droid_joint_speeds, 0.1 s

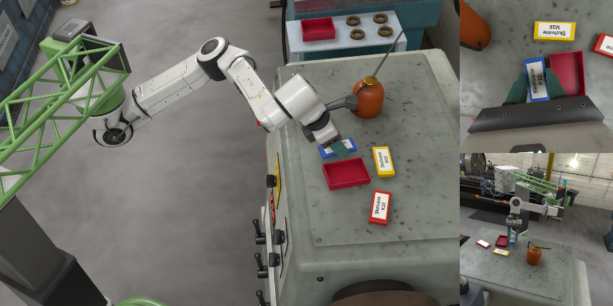R joints 44 113 83 85 96 95 -80, 469 -639 49, 31 -35 -88, -75 -66 0, 39. Torso joints 594. Camera -293 -859 943, 53 39 -75, 48 -87 -11

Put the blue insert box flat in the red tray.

[0.45, -0.01, 0.12, -0.49, 0.04, -0.03, 0.22, 0.63, 0.000]
